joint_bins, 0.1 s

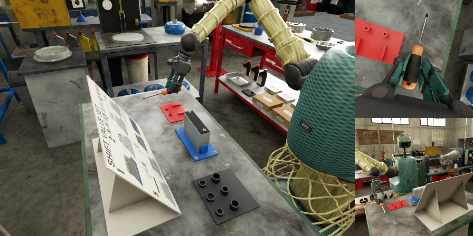R joints 166 52 9 122 -74 -47 33, 657 -402 61, 37 4 -93, 14 -99 1, 32. Torso joints 481. Camera 876 511 554, -21 -78 -59, -97 26 1

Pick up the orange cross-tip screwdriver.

121 126 142 121 145 110 93 0 129
